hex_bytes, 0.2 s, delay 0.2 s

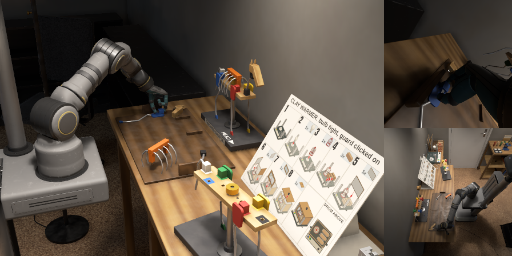R -128 729 1653, 4 100 -9, 93 0 38, 15, tips 13 20 104, 13 58 105, 6 36 58. Base. Camera 761, 0 44 90, 100 0 0

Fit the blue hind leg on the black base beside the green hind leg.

7E77F17DA8027FC81DFF38008008008008008008008017E3800800800
